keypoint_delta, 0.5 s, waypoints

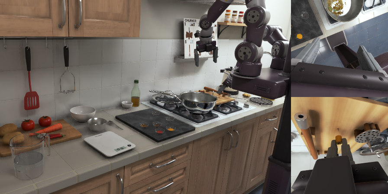R 592 497 1911, -47 85 24, -46 0 -89, 14. L 348 210 1440, 18 94 28, 96 -23 16, 94. Base. Camera 603, 2 29 96, 100 -6 0

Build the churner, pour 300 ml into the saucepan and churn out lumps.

R452449460498501494503501504 L500500499499500500499500500 B500500500
